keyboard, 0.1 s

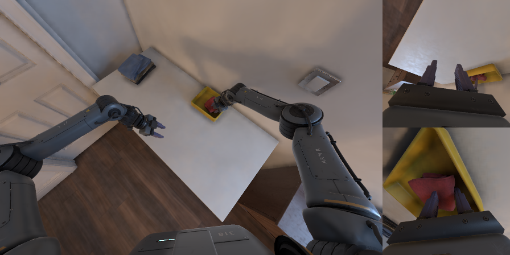R 165 784 450, -20 95 25, 41 31 -86, 41. L -164 661 230, 49 87 -5, 9 0 100, 45. Base. Head -5 69. Camera 826, 0 93 36, 100 0 0

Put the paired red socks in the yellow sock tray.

R> d1 r2 k2 l1
